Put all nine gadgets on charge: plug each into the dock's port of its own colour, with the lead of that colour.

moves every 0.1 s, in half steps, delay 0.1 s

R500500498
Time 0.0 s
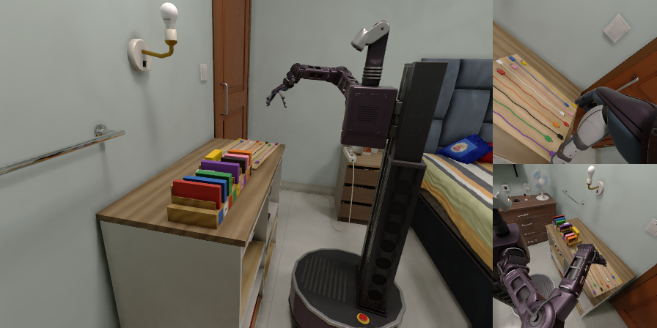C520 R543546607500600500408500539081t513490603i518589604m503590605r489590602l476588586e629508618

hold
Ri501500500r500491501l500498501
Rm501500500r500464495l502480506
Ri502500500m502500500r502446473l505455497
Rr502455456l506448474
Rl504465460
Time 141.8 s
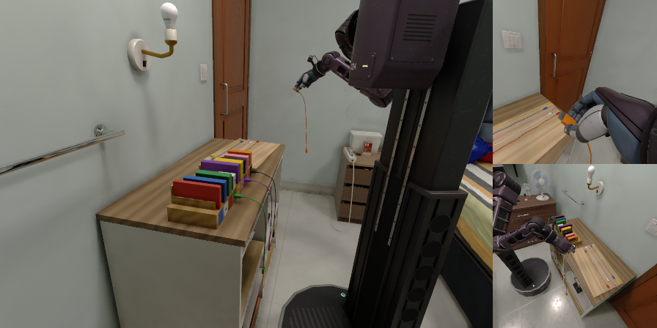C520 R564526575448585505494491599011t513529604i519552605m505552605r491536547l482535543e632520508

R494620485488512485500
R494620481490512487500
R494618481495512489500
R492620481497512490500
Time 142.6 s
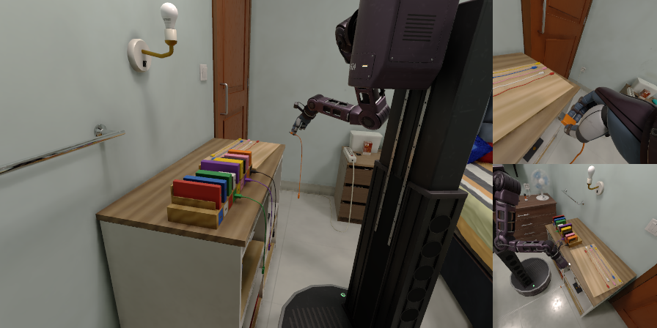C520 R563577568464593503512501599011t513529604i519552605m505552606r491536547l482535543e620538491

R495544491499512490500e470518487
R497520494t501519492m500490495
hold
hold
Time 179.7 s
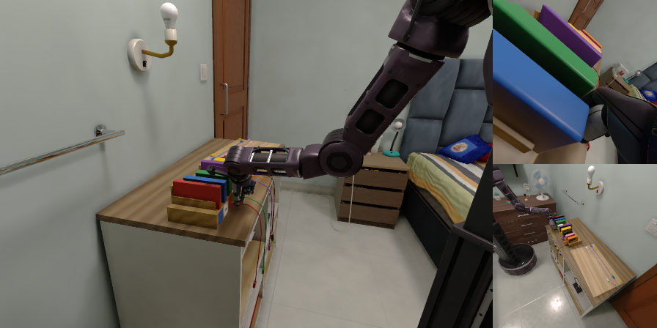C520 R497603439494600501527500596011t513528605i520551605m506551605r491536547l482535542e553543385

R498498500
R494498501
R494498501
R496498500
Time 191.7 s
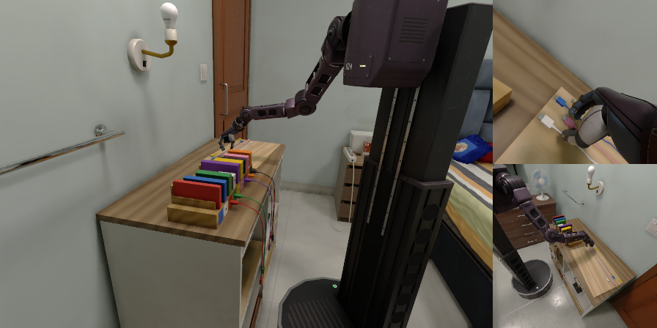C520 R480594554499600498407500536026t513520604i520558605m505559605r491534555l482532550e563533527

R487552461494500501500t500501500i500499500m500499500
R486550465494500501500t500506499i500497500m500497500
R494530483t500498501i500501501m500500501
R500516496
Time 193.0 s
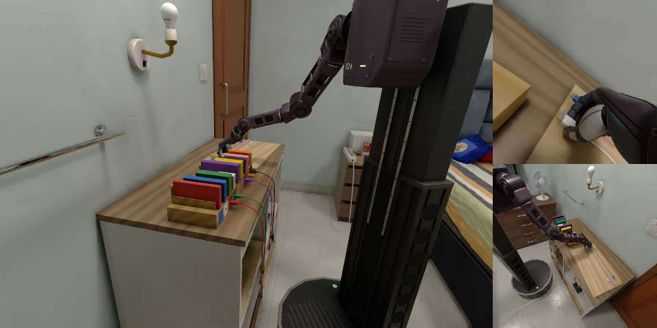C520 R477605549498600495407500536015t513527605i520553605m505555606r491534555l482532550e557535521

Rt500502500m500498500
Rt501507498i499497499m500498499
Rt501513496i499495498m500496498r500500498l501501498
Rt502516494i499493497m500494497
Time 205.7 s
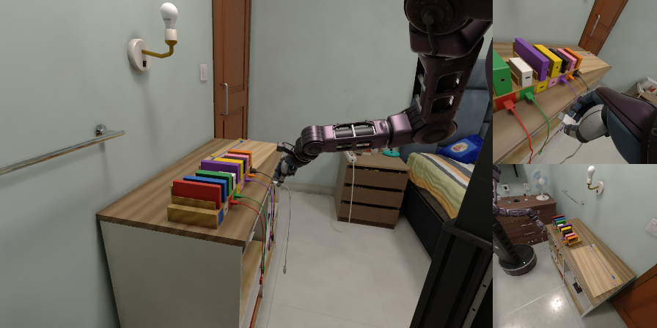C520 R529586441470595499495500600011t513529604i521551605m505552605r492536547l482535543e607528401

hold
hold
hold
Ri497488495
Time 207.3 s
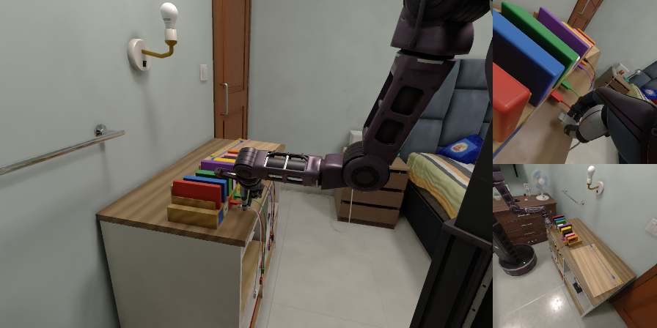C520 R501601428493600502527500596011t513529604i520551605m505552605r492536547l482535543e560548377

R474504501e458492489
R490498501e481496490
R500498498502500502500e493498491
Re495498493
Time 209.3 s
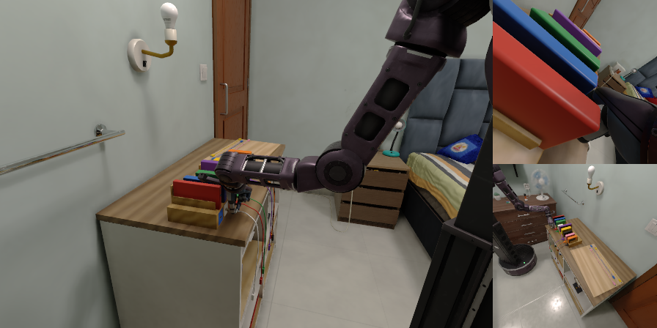C520 R494603428495600502529499596011t513528604i520551605m505552605r492536547l482535543e548546372

R494498501e487498492
hold
hold
R498498500
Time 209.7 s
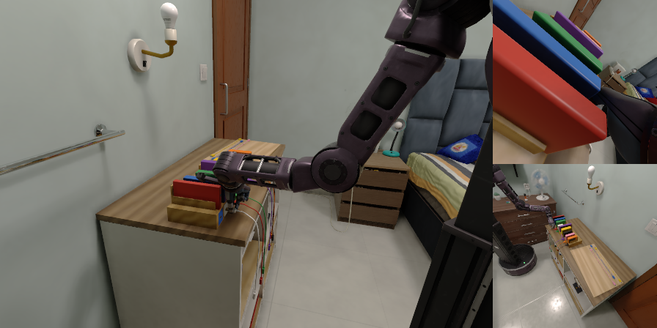C520 R493603428495600502530499596011t512528604i520551605m505552605r492536547l482535543e546545371

R498496500e491496493
R498496496e488496487
R497498494e490498487
R497500494
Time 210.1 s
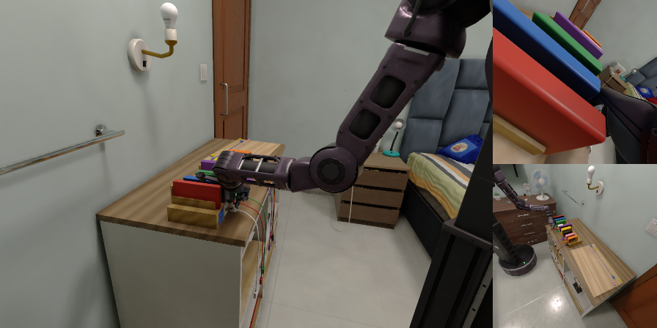C520 R492603428495600502530499596011t512528604i520551605m505552605r492536547l482535543e545545368

R497502494
R498504496
R498504498
R500502502
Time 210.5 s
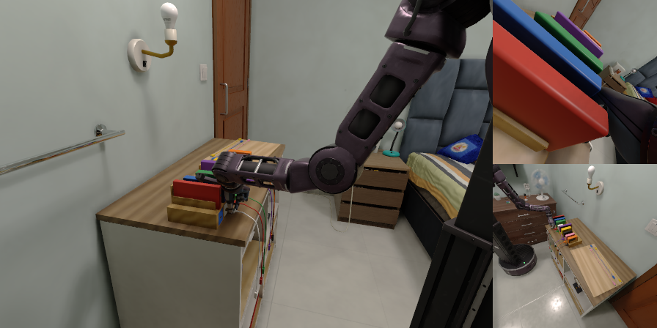C520 R492603428495600502530499595011t512529604i520552605m505552605r492536547l482535543e544545368

R500500504
R500498504
R500496504
hold
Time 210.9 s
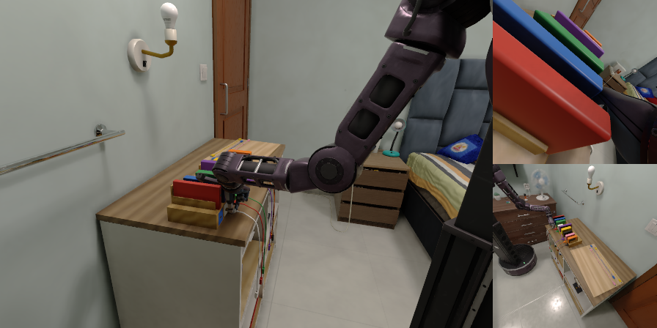C520 R492603428495600502529499596011t511528604i520551605m505553605r492536547l482535543e544545369

R502498502
hold
hold
R500498496t507525490i498489496m500490496
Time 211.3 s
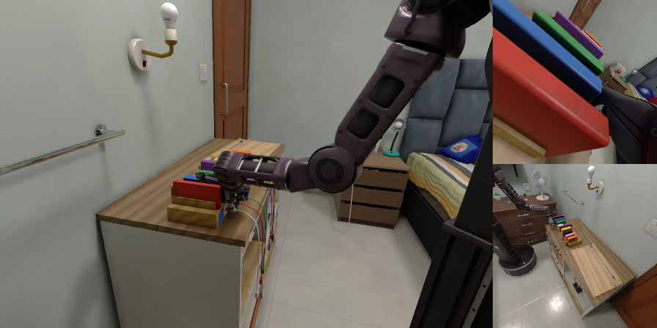C520 R492603429495600502529499596011t511528604i520550604m505553605r492536547l482535543e545545369

R497498494t507529487i497486495m499488495
R495498493t507529486i497486494
R491500495m499487494
R486500498i498484493
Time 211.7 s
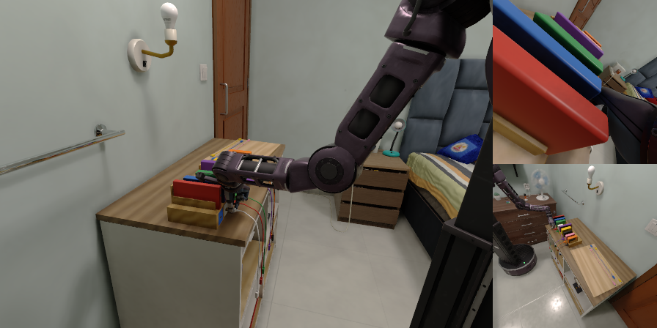C520 R492603428495600503529499596010t511529604i519551605m505553605r492536547l482535543e544545368

R482498498e478490499
R480500498e475490495
R480500498e479492496
Re486494500
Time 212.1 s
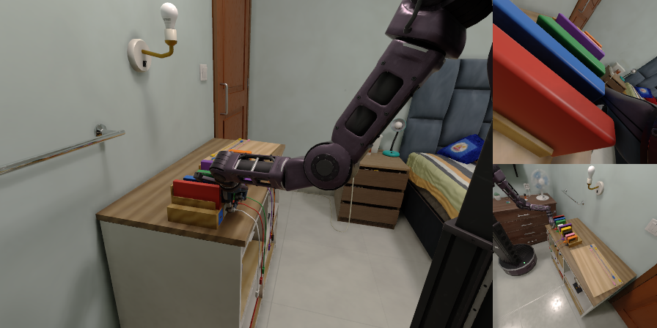C520 R491603428496600502530499595010t510530604i519551605m505553605r492536547l482535543e541544368

hold
Rt509528487
hold
hold
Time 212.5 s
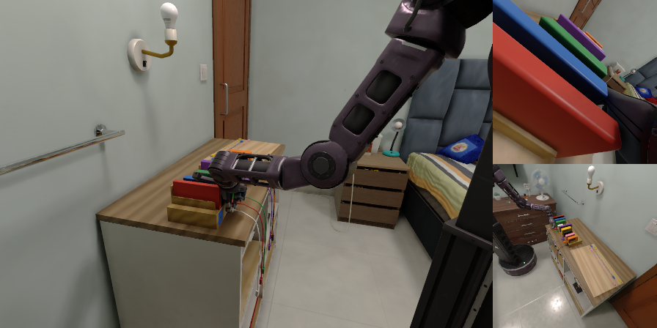C520 R490603429496600502530499595010t510529604i519551605m505553605r492536547l482535543e540543368

R493500495t505515495i499491497m500493497
R499500494t499500500i500499500m500499500
R501500494t499498500i500502500m500502500
R499498494t499496500i500504500m500504500
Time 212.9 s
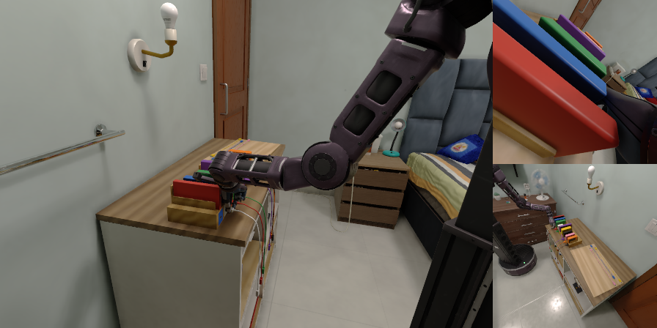C520 R490603428495600503530499595011t511528604i519552605m505553605r492536547l482535543e541544367

R503486494500498500500t500492500i500507500m500507500r500500501l500500501
R509472495500494500500t501492500i500507500m500507500r500499504l500499503
R522468495498486502500t502495500i501504500m500503500r500499503
R530470498499476506500i501500500m500499500r500498505l501499504
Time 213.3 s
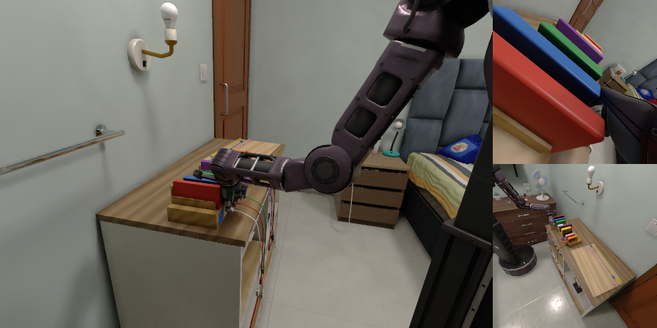C520 R491600428495600502528499596025t510522605i519559605m505560605r492536549l481535544e543545366

R538470499499468506500r500499504l500500503
R540470501499466506500t501500500i500498500r500499504
R538470501501464508500r500500502
R538470501501464508500l500500501
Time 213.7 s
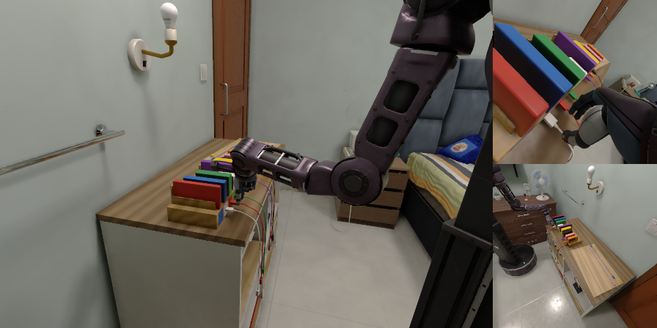C520 R498593428491600500506501600026t512520604i520559605m505559605r492534554l482534548e556549364

R540472499499464508500r500500501l501499502
R540472499499464508500
R538470501499466506500
R536472500499468506500
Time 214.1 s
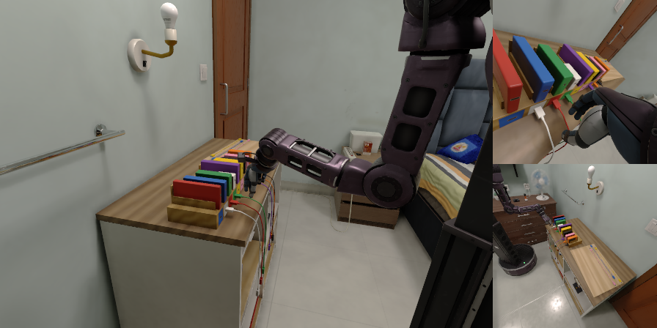C520 R507587428485599496479500598026t513520604i520558605m505559605r492534555l482533550e573550366

R522482499498480504500
R508494497500492502500
hold
hold
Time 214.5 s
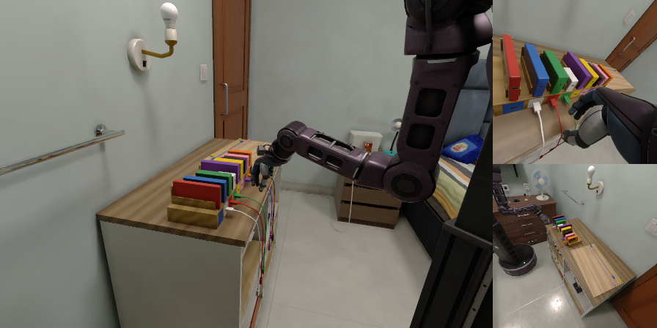C520 R512583428483598493464500593026t513520604i520558605m505559605r492534556l482533550e583549370

hold
hold
B500498499
R500498498 B499494497
B497488493
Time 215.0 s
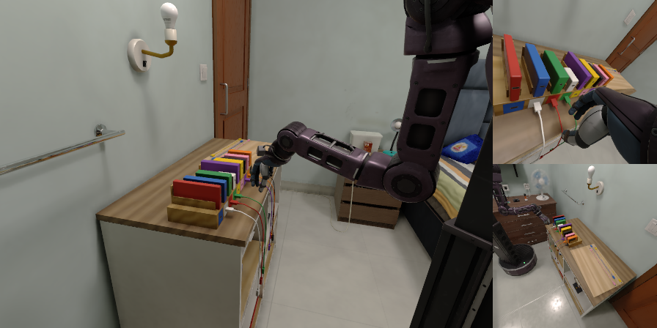C520 R512583428483598494464500593026t513520604i520558605m505559605r492534556l482533550e583549370

B495481489
B493474486
B492468483
B490463480
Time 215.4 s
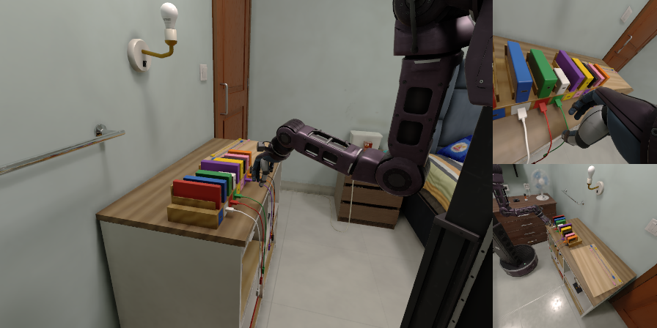C520 R513583439483598494467500594026t513520604i520558605m505559605r492534556l482533550e582549379

B489458477
B488454475
B487450472
R500500500 B486446470
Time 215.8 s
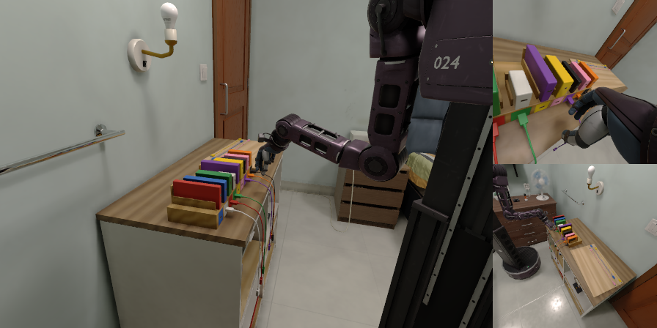C520 R516583463483598495474500596026t513520604i520558605m505559605r492534556l482533550e581549399

B485443469
B484441468
B483440467
B483439466
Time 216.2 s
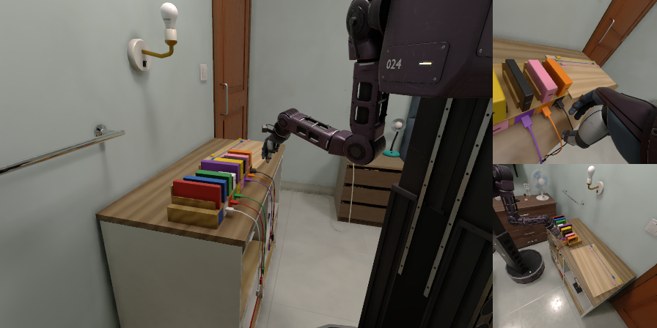C520 R524583497482598497483500599026t513520604i520558605m505559605r492534556l482533550e583549426

B483438466
B484439466
B484441467
B485444469
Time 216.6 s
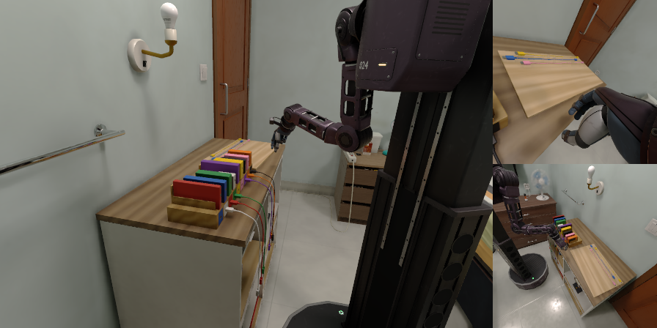C520 R537583532482598499493500600026t513520604i520558605m505559605r492534556l482533550e587549455

B486446471
B487449472
B487453474
B488457476
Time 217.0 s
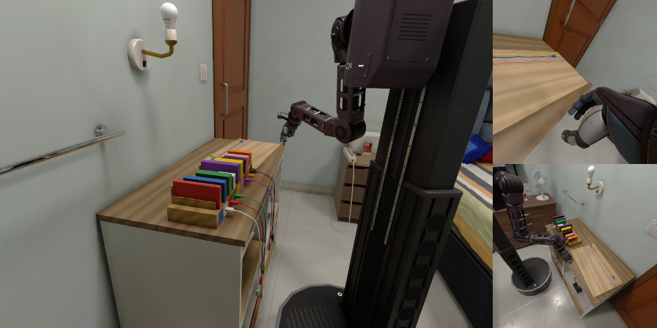C520 R550583561482598500502500600026t513520604i520558605m505559605r492534556l482533550e594549480

B490462479
B492468482
B494474486
B495479489
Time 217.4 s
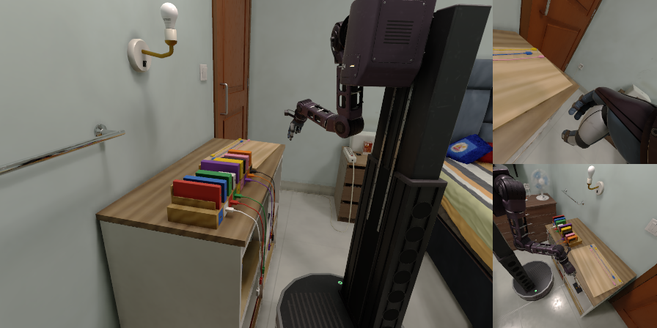C520 R562583582482598501509500600026t513520604i520558605m505559605r492534556l482533550e600549498

B496486492
B498493496
hold
hold
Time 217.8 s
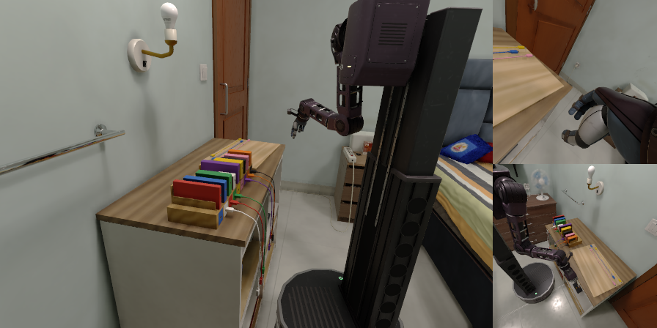C520 R567584590482598502511500599026t513520604i520558605m505559605r492534556l482533550e603549505

hold
hold
hold
hold
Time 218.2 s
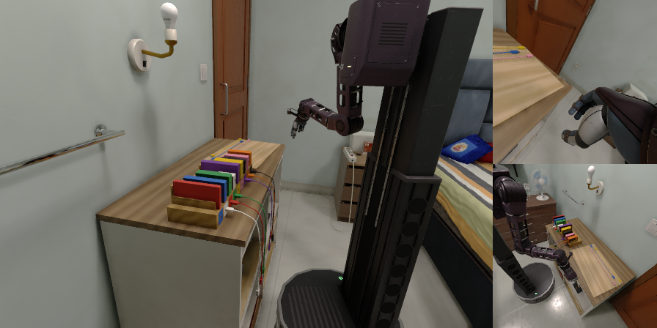C520 R566583589482598502511500599026t513520604i520558605m505559605r492534556l482533550e603549505

hold
hold
R494500499500498500500
R473504497498492502500
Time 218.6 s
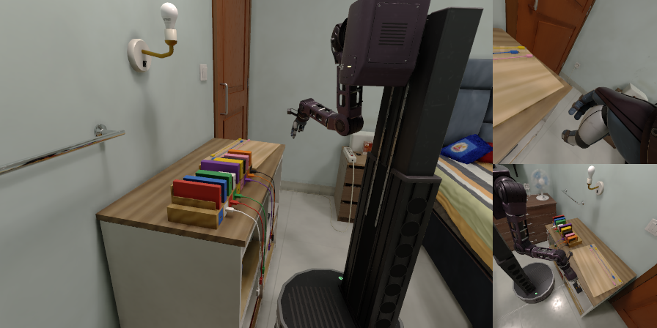C520 R566583589482598502511500599026t513520604i520558605m505559605r492534556l482533550e603549505

R435510494497482504500
R390514487497470508500
R350516476495458511500e458500537
R324514461495448511500e451498546
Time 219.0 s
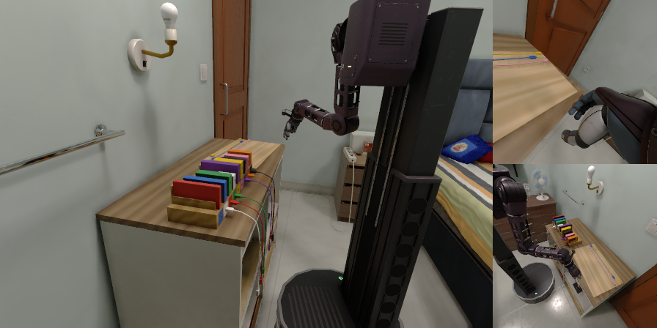C520 R553585588479598498498502600026t513520604i520558605m505559605r492534556l482533550e598550508

R308510449497440510500e442494553
R305506435499436510500e434488556
R316502426503434508500e431480561
R338502425508434503500e431474561
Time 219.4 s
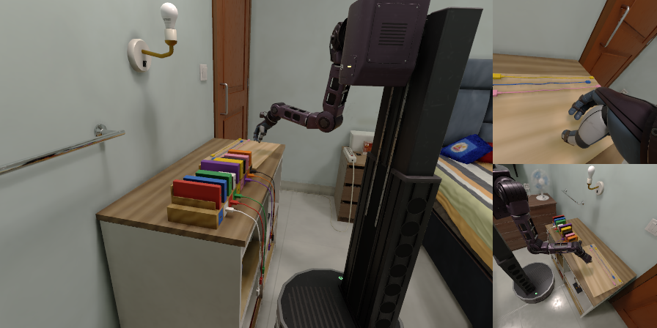C520 R513588577476596485457503590026t513520604i520558605m505559605r492534556l482533550e586548519

R367506432512438497500e433468561
R399510448513444494500e439464558
R427512467515452492500e446460555
R452514488517460490500e456460550
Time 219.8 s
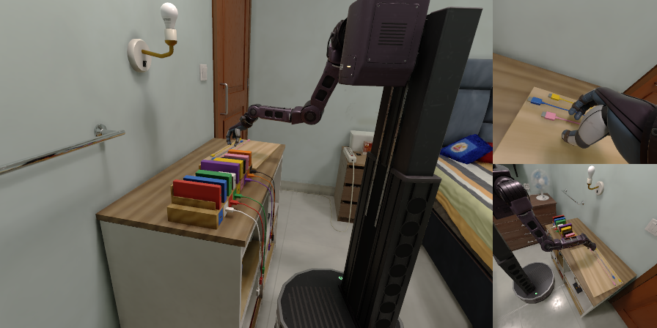C520 R484590563485598484421498562026t513520604i520558605m505559605r492534556l482533550e571542531

R472512505519468488500e463464543
R486510516517478490500e472468534
R494508519513484492500e479474527
R500504516509490495500e488482518
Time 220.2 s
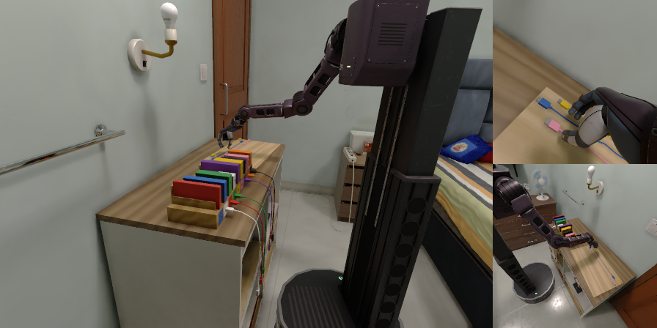C520 R476593565497600495408499540026t513520604i520558605m505559605r492534556l482533550e562533541

R501500508
hold
hold
hold
hold
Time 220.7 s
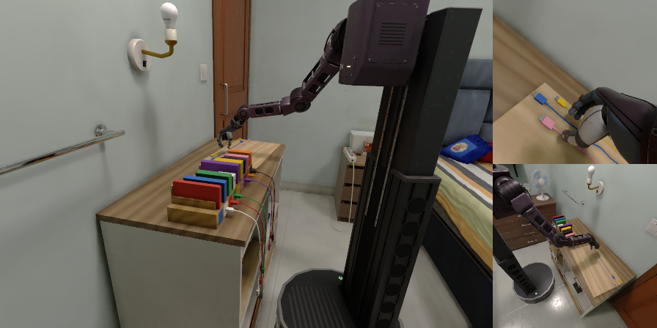C520 R476594567499600498407500537026t513520604i520558605m505559605r492534556l482533550e561532542

R504500498
hold
hold
R502498498
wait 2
R493530479498500498500t500503500i500498500m500498500
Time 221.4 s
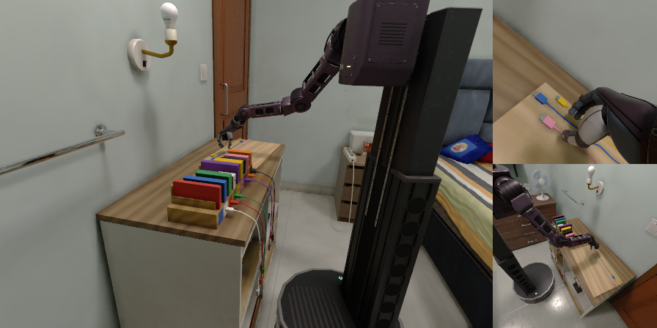C520 R477594567499600498407500537026t513520604i520558605m505559605r492534556l482533550e562532542

R487556463494500499500t501509498i499495499m500496499r500500498l500500499
R488548471t500505499i500498499m500498499r500500499
R497528490t500499500i500501500m501500500r499500500l500499500
R502516498r500500501l500500501
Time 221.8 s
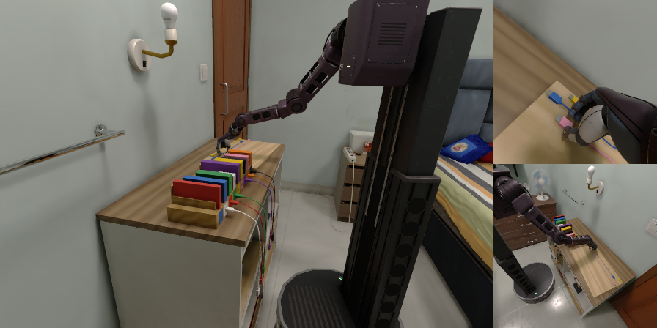C520 R475603561500600495407501537017t513526603i519555605m505556605r492534555l482533549e556533538

R502508500m500501501
R500504498
hold
R502502498t500499500m500501500
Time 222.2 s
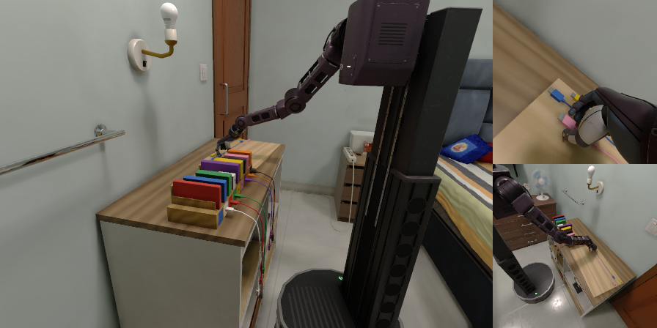C520 R475605562499600495407501537022t513522604i520557605m505556605r492534555l482533550e554532536

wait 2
Rm500502501
Rt500504500i500495500m500497501
hold
Rm500496500
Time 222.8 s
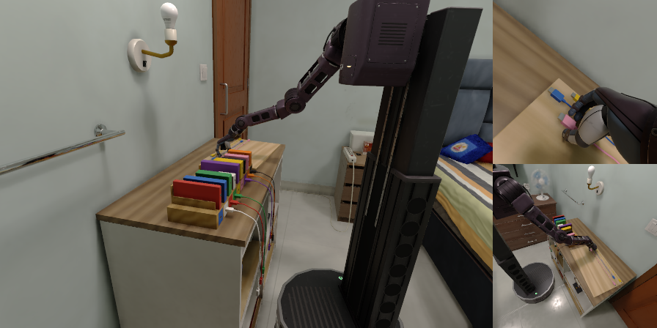C520 R475605562499600495407501537020t513523604i520555605m505556605r492534556l482533550e554532536

Rt500503500i500495500m500495500
Rt500503500i500495500m500495500
Rt500503500i500495500m500495500
Rt500499500i500500499m500494499
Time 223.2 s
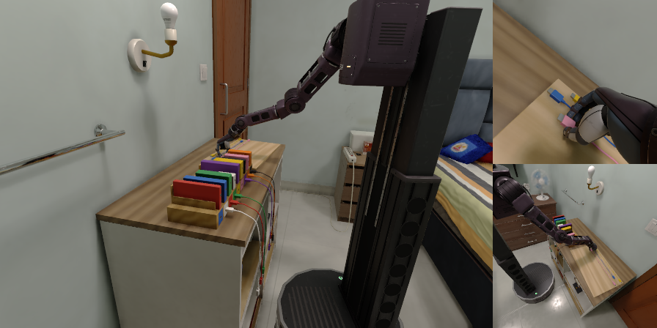C520 R474604562499600496407501537014t512525605i520551606m505554606r492534556l482533550e554532536

Ri500501499m500494499
Rm500496500
Rt501507499i499495500m500498499l500500499
Rt501513497i499493499m500496498r500500498l500500498
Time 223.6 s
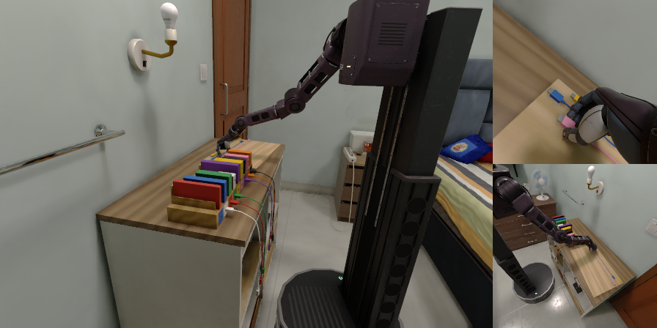C520 R474604562499600496407501537015t513524605i520551605m505551606r492534556l482533550e554532536

Rt501516496i499491498m500494497l501500498
Rr500500497l501500498
Ri498491497m499493497l501501498
Rr500500498
Rr500500498l500500498
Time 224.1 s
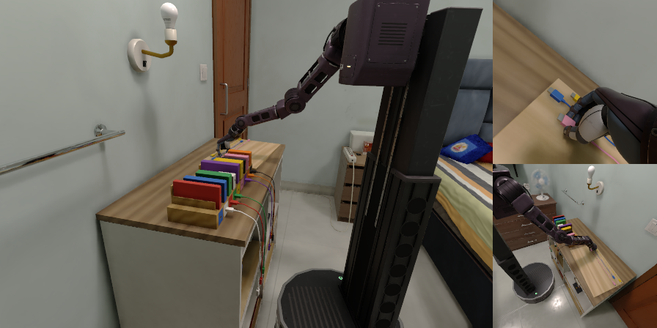C520 R475605562499600495407501537011t513527604i521550606m506551605r492534553l483533548e554532536

hold
Rm500494498r500500498l500500498
hold
Rr500500498l500500498
hold
R504500498t502516494i499490496m499493497r500501498l500501499
R504488498t502520492i498488495m499491496l500501499
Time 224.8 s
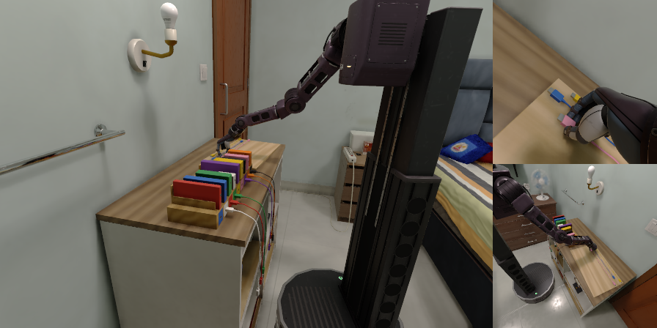C520 R475605562499600495407501537011t512527605i520550606m505551605r492534549l482533544e554532536

R504472500502500502500
R507442509507500509500t503521492r499501499l500501499
R512414519514500516500
R520398530521498526500
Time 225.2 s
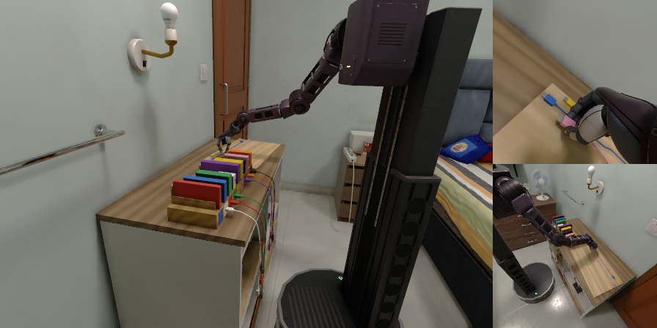C520 R475596563495600499407496537011t512527604i520550605m505551605r492535548l482535543e560534539

R523392538528498535500
R525390541533498538500
R525388543533500540500
R525390543533500540500
